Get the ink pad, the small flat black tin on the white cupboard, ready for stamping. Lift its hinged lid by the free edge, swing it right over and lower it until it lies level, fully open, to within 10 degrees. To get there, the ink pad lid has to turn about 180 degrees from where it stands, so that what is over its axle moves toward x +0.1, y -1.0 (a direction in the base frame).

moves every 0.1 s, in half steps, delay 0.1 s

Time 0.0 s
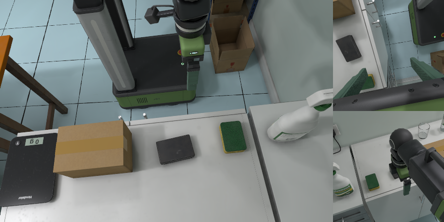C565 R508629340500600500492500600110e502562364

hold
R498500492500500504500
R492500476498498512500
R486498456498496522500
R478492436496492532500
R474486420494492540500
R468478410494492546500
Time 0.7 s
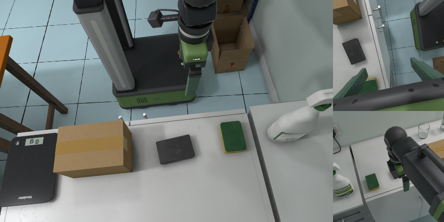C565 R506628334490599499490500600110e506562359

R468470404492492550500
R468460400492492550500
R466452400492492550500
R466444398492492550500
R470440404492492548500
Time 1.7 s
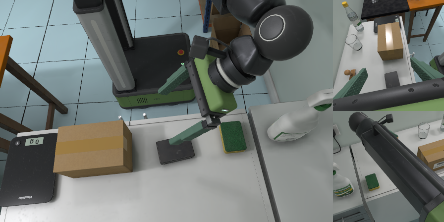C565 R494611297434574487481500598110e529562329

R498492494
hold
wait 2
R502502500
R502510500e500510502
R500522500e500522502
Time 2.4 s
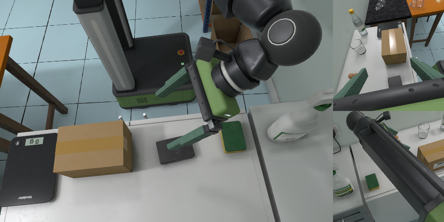C565 R493609295430570486480500598110e531562327

R500536500e500538502
R500550500e498546502
R500560500e496554502
R500572500e492558500
R500570500e492558500
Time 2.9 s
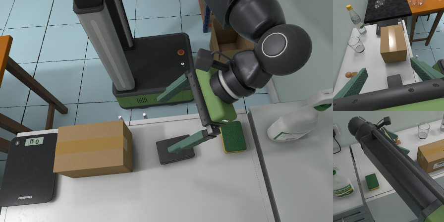C565 R493616295431571486480500598110e531569327

R500570500e494558502
R502566500e498558502
R502564500e500558502
R502566500e498558502
R500566500e498558502
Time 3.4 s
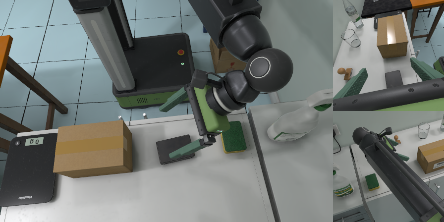C565 R493630295432572486480500598110e530582327

R500564500e498558502
R500564500e498558502
R500566500e498558502
R500564500e498558502
R500564500e498558502
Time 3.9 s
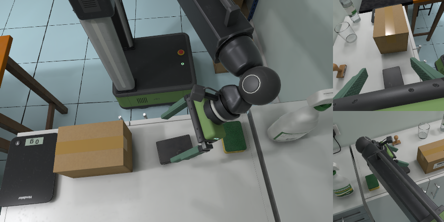C565 R493642295432572486480500598110e530594327

R500566500e498558502
R502566500e498558502
R502566500e498558502
R500564500e500558502
R500558500e502558504
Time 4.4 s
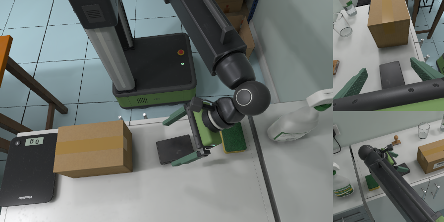C565 R493655295432572486480500598110e530607327

R500548500e506554504
R500534500e506540504
hold
hold
hold
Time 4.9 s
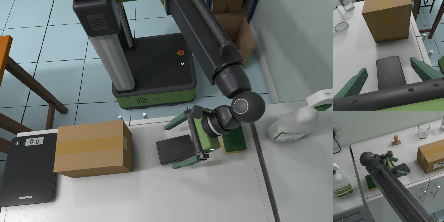C565 R493664295430570486480500598110e531617327

hold
R506504500500498496484
R510510500500498494473
R508518500502500490500
R504522500502500486486
R500522498502500486500
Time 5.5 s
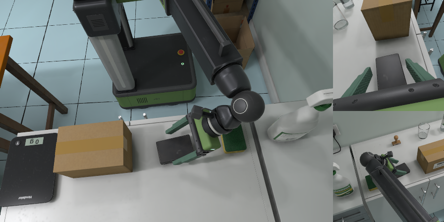C565 R494665295432572486479500598083e530617328

R500516500502500490500
R500510500502500494500
hold
hold
hold
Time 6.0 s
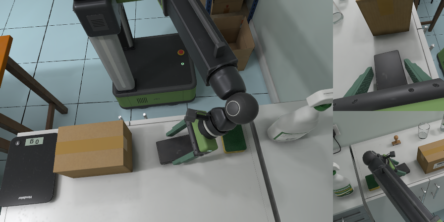C565 R494668295437577487480500598080e527617327

R500500500500500500483
hold
hold
hold
hold
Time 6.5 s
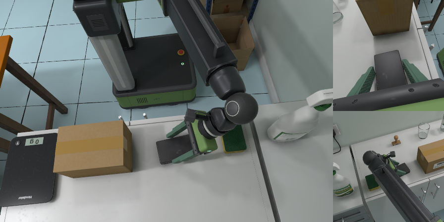C565 R494668295438577487480500598071e527617327

hold
R500502500504500500500
R500504502508500500500
R500502502514500500500
R500502504520500502500
R500500504526500504500
R500496504526500504500
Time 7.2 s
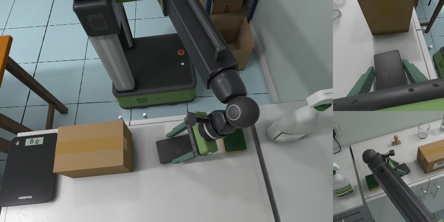C565 R494668295437577492480493598071e528617324

R500496504520500504500
R498498502514500502527
hold
hold
R500498502
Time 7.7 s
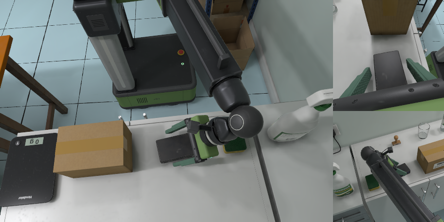C565 R494668295435576500480482596097e529617319

R502498500498500500512
R502496500484500502500
R502492498468500502500
R502486500452500502500
R502480500442500500500
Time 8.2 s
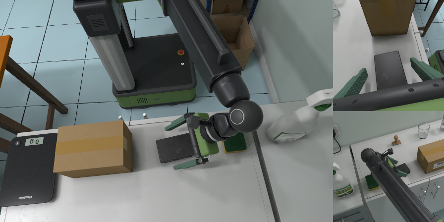C565 R494667295435575493480492598110e529617322

R500480502438500494500
R500480504436498486500
R498482506438496478500
R498482506440494472500
R498486506446488464500
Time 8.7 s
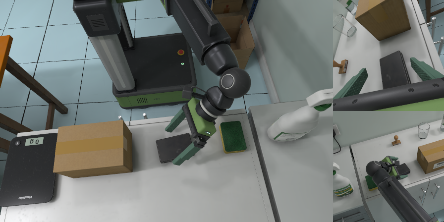C565 R494663296441570460481536591110e526617344

R498488506452482460500
R498492504464478460500
R498494502474478464500
R498498500484484476500
R500498500
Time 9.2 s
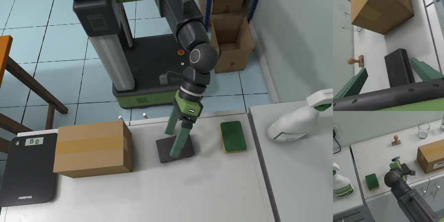C565 R493662296466567434485565574110e510617363

hold
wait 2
R502498498498500500500
R504496494496500498500
R504492492
R504490490494500500500
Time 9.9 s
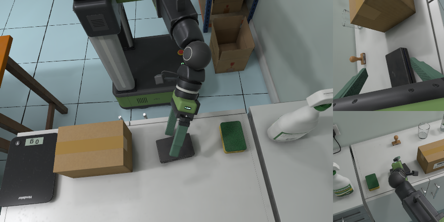C565 R493661296470566431485568572110e506617366

R502484492490502500500
R502480496488502500500
R502474498484502498500
R502470498482502498500
R502466494480502498500
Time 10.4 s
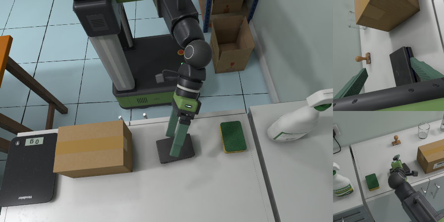C565 R494658295470562427486573567110e507617367

R502464490480504500500
R502466486484508504500
R504472484488512508489
R508482484496516512500
R514492482502518514473
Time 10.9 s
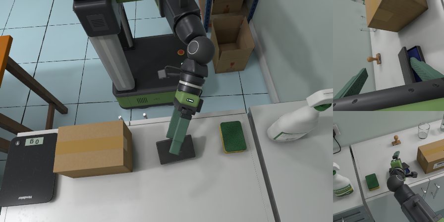C565 R494651293466552422488580558105e509617369

R518502482510518516500
R522508480514514516460
R522516484518510512460
R518520490518506508469
R512516496514502504500
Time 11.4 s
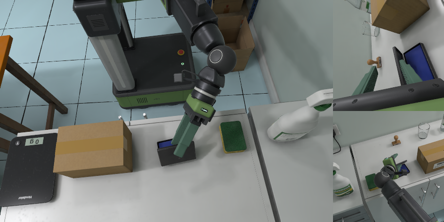C565 R498652289452552429486575565050e521617360

R506510498
hold
hold
hold
hold
R508502490510504512500
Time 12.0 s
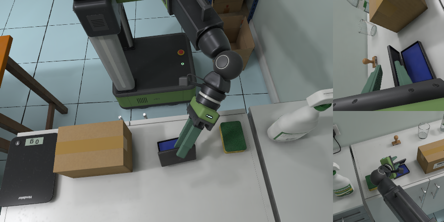C565 R499654288451556433486571569034e523617356

R518504480524506524500
R526512466538500534500
R526518460548490536500
R520526458556476536500
R520532460562466534500
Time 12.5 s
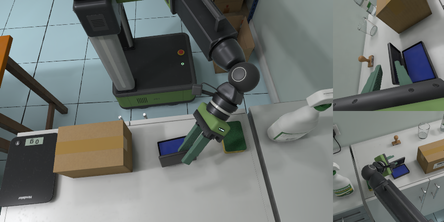C565 R502656284442558443476555580034e532617345

R532532468568460534500
R542528476570458536500
R538522480572458536500
R522520480570460532500
R508522478566466524500
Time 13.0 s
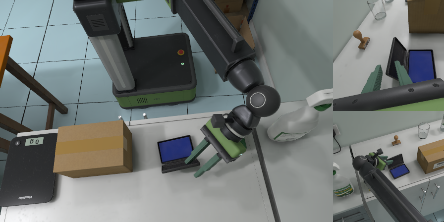C565 R509661277439567457446504584034e540617329

R500524480560474516500
R500524484552484508500
R502524488544492502500
R504522492534500496500
R506520496524504494500
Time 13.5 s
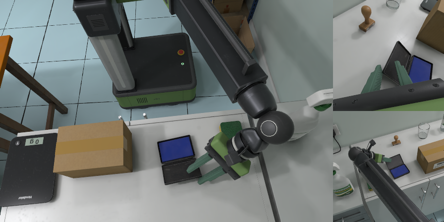C565 R509666274437574476434465566034e542617313

R508516498514504494500
R512510500508504494500
R520506502
R528502504
R524500504500500500500
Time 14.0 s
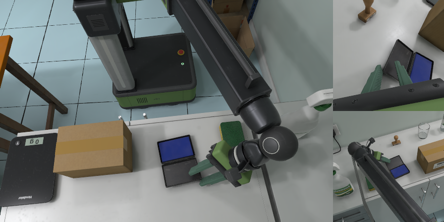C565 R511669273439578486434460563034e543617305

hold
hold
hold
hold
R502492500e500492500
R500478500e500478500
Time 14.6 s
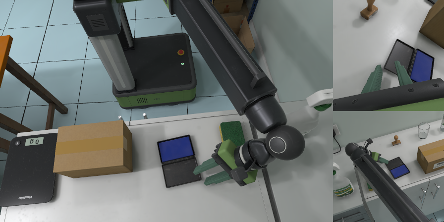C565 R514669274439578486434460563034e546617306

R500460500e502462500
R500442500e504450502
R500428500e508444502
R502428500e508442502
R500430500e504442502
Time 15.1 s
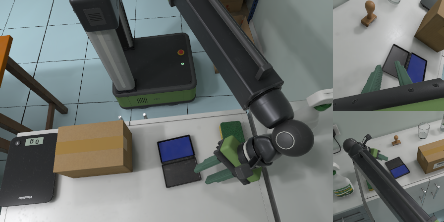C565 R515660273438577486434459563034e546609306

R500434500e500442500
R500436500e500442500
R500436500e500442500
R500440500e498442500
R500448500e492444498
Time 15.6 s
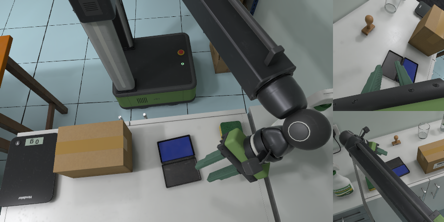C565 R515647273438577486434459563034e547597306

R500466500e494460498
hold
R500496500
hold
hold
R500500500500500500540
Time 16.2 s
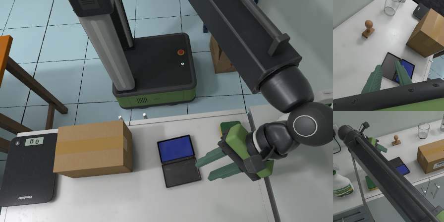C565 R514642273439578486434460563034e546589306

R500500500500500500540
R500500500500500500540
R500498500500500500540
R502498500500500500540
R502498500500500500533
